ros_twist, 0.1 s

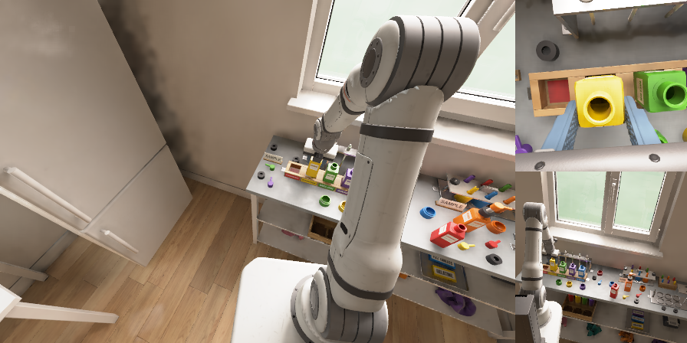R 565 -11 123, 24 -6 -97, -25 -97 0, 45. Base. Camera -2 159 750, 61 7 -79, 12 -99 0

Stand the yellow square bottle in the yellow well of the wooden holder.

twist: {linear: {x: 0.003, y: 0.001, z: -0.026}, angular: {x: 0.00, y: 0.00, z: 0.00}}
gripper: {position: 0.042}
cmd_vel: {linear: {x: 0.000, y: 0.000}, angular: {z: 0.00}}
